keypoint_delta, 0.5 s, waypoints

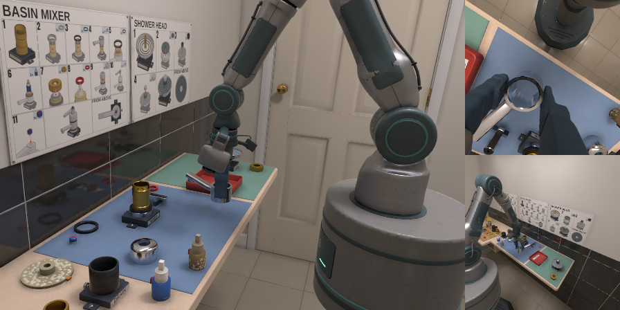R -4 393 925, 0 100 0, -4 0 -100, 57. Base. Camera 472, 2 30 95, 100 -7 0

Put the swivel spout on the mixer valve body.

R443462500542501468455501534 B500500500
